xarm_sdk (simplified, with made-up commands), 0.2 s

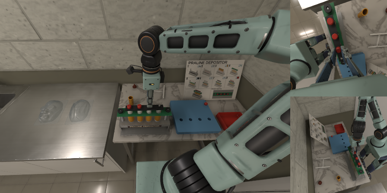R 332 100 249, 0 0 -100, 100 0 0, 20. Base. Camera -1 132 647, 68 -2 -74, -3 -100 0
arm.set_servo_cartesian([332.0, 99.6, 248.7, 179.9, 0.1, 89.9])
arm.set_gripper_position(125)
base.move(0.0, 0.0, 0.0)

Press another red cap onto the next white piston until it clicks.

arm.set_servo_cartesian([331.5, 99.7, 245.2, 179.9, -0.1, 89.9])
arm.set_gripper_position(66)
